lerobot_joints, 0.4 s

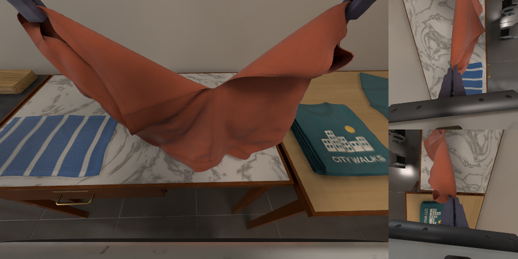R joints 142 48 -97 97 -66 104 -40, 430 -242 623, 35 1 -94, 94 2 35, 4. L joints 153 46 -110 100 -60 98 -39, 418 237 623, 35 1 -94, -94 -2 -35, 3. Torso joints 367. Base. Head 0 52. Camera 144 0 684, 62 0 -79, 0 -100 0
{"right_j1.pos": 142.3, "right_j2.pos": 48.0, "right_j3.pos": -96.6, "right_j4.pos": 97.4, "right_j5.pos": -65.7, "right_j6.pos": 103.9, "right_j7.pos": -40.1, "right_grip.pos": 3, "left_j1.pos": 153.3, "left_j2.pos": 46.3, "left_j3.pos": -109.7, "left_j4.pos": 99.6, "left_j5.pos": -59.8, "left_j6.pos": 98.2, "left_j7.pos": -38.5, "left_grip.pos": 2, "t1.pos": 366.8, "forward.pos": 0.0, "left.pos": 0.0, "turn_left.pos": 0.0, "pan.pos": 0.0, "tilt.pos": 51.9}

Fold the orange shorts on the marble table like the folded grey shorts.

{"right_j1.pos": 137.9, "right_j2.pos": 49.0, "right_j3.pos": -100.4, "right_j4.pos": 100.1, "right_j5.pos": -69.9, "right_j6.pos": 96.9, "right_j7.pos": -40.6, "right_grip.pos": 1, "left_j1.pos": 147.8, "left_j2.pos": 47.4, "left_j3.pos": -112.0, "left_j4.pos": 102.3, "left_j5.pos": -64.6, "left_j6.pos": 92.0, "left_j7.pos": -38.4, "left_grip.pos": 4, "t1.pos": 366.0, "forward.pos": 0.0, "left.pos": 0.0, "turn_left.pos": 0.0, "pan.pos": 0.0, "tilt.pos": 51.7}
